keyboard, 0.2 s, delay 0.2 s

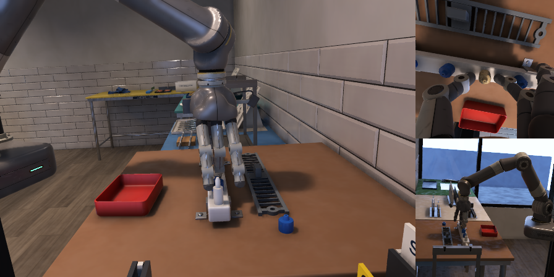R 6 227 639, 0 100 1, 13 1 -99, 37, tips 0 -31 175, 30 107 171, 0 29 178, -30 107 170. Camera 296, -1 25 97, 100 5 0

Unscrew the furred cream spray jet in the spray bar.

> w1 e23 x1
